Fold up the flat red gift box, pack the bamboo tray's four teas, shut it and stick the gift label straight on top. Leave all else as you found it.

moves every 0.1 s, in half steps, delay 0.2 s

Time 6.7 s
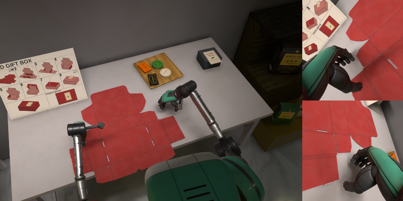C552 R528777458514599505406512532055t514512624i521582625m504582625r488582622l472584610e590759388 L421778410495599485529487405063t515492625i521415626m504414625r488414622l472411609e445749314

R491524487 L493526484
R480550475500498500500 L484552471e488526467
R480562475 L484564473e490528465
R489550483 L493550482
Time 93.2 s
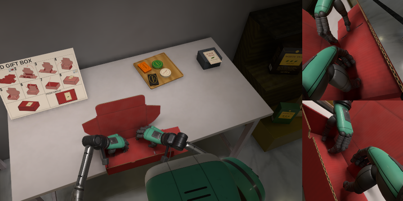C552 R495780409465591524418458539055t515512624i521582625m504582625r488582622l473583609e607774360 L465789397498600505412500453040t515482624i520426625m504427625r488426622l473424609e436749305

R531498508494488498500 Lm500501500
R559494510492478495500 Lt500491500i500504500
R573492519490474493500e582424531 Lt500490499i500505500
R574490527488480493500l499500500e572426523
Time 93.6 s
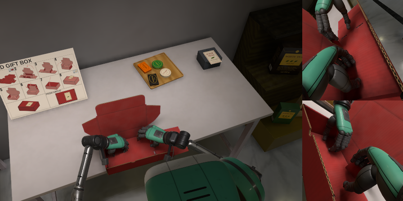C552 R501779410465592519415460534055t515512624i521582625m504582625r488582622l473585609e614768363 L465789398498600505412501453040t515481624i521426625m504427625r488426622l473424609e436749305

R570486532486492493500l500499500e555440512 Lt500491499i500504500
R562480528485504491500l500499500 Lt500492500
R543458517490506493500 Lt500493500i500503500
R528436504 Lt500494500m500499500
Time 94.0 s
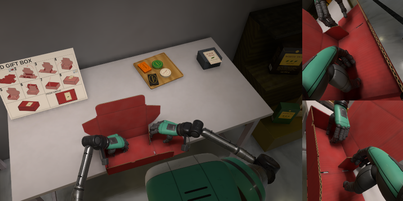C552 R516776414468594509411467531055t515512624i521582625m504582625r488582622l473584609e626756366 L465789397498600505412501453039t515481624i520426625m504428625r488426622l473424609e437749305

R521432491500496506500 Lt500495500i500502500
R521444481501488514500 Lt500496500
R520468473503480522500
R518486469506476528500
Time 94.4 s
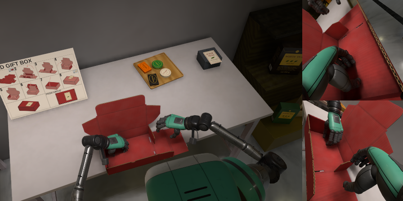C552 R522763412465593507411464530055t515512624i521582625m504582625r488582622l473584609e630753364 L465789397498600505412501453040t515481624i520426625m504427625r488426622l473424609e437749305

R518498469506476532500
R518500469506476532500 Lt500495500
R516502469506476532500 Lt500494500
R516502467506476530500
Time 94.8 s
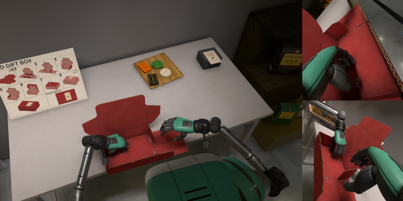C552 R526760404445583504418445512055t515512624i521582625m504582625r488582622l473584609e629762348 L465789397498600505412501453040t515482624i520426625m504427625r488426622l473424609e437749305

R516504463504476528500
R515510453504478526500
R510520441503484518500
R502530438
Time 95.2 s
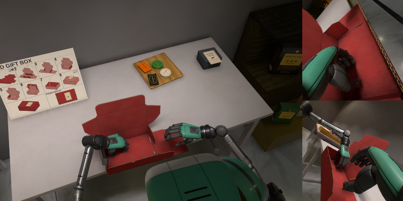C552 R529760395429570497430429497055t515512624i521582625m504582625r488582622l473584609e625769335 L465789397498600505412501453040t515482624i520426625m504427625r488426622l473424609e437749305

R483544451
R464552474498500500500
R458548507
R462532535 Lt501495500i501502500
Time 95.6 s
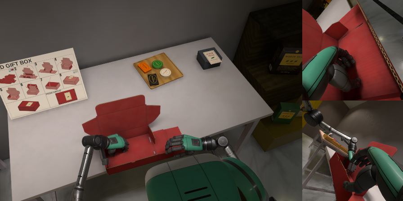C552 R526767384426567496433426494055t515512624i521582625m504582625r488582622l473584609e622770323 L465789397498600505412501453040t515481624i520426625m504427625r488426622l473424609e437749305

R466512558500496498500
R462500571500494498500
R452494569500494500500
R437492556500494500500
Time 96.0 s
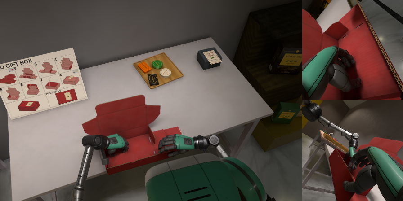C552 R519771393426567494433426493056t516511624i521582625m504582625r488582622l473584609e618774336 L465789398498600505412500453040t515482624i521426625m504427625r488426622l473424609e437749305

R426494535500494498500t498501500
R421496511500492498500t497502500
R425500483502490496500t497503500
R433502462502488494500
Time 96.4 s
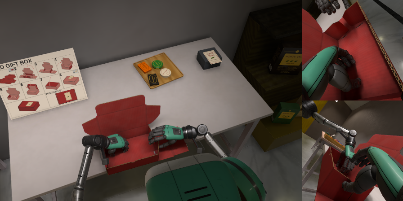C552 R506769400427568489433427489057t516510624i521582625m504582625r488582622l473584609e610776351 L465789398498600505412500453040t515482624i521426625m504427625r488426622l473424609e437749305

R449504451501490492500t498503500
R465504454502492494500t499503500
R482504471
Rt501503500
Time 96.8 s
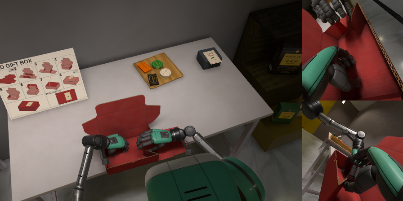C552 R495769391432572486430430483056t513511624i521582625m504582625r488582622l473584609e607776356 L465789398498600505412500453040t515482624i521426625m504427625r488426622l473424609e437749305

Rt501503501
Rt502502501
R501502510
R512500531498504502500
R527498552496508506500t502501500
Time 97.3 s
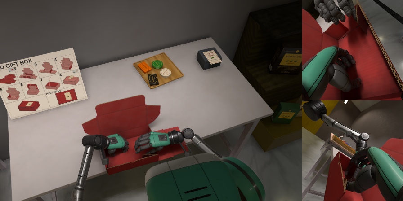C552 R495769390432572485430430482054t514513625i521582625m504582625r488582622l473584609e607776355 L465789398498600505412500453040t515482624i521426625m504427625r488426622l473424609e437749305

R548500555496512506500
R563502546498514506500t502499499
R582508523499514508500t500498499
R594512500499516512500
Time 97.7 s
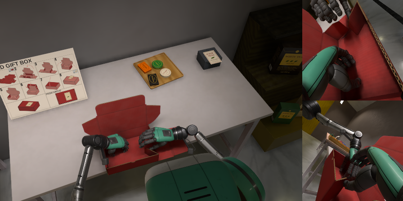C552 R502769398428569488432427488053t515514625i521582625m504582625r488582622l473584609e610776352 L465789398498600505412500453040t515481624i521426625m504427625r488426622l473424609e437749305

R597514478499522518500
R592516464499528522500
R587518458500530524500e502482344
R582526463500526524500e509466367
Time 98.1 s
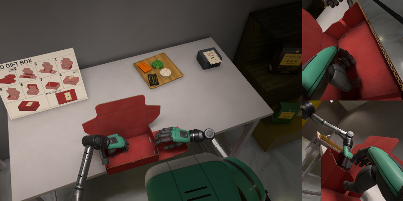C552 R521770397420560499440420497055t515512624i521582625m504582625r488582622l473584609e616775327 L465789398498600505412500453040t515481624i521426625m504427625r488426622l473424609e437749305

R569554478502520524500e517464419
R554582497501512522500e514478469
R535598520501506518500e495508512
R517586539501500514500
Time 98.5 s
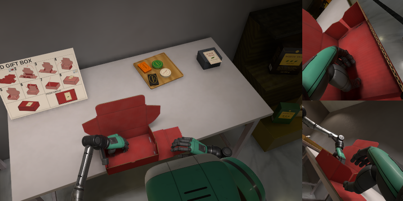C552 R537777391412546514455411505055t515512624i521582625m504582625r488582622l473584609e617769308 L465789398498600505412501453040t515481624i521426625m504427625r488426622l473424609e437749305

R490546559
R474496566e478530556
R475454546e494512530
R483430519e508496507
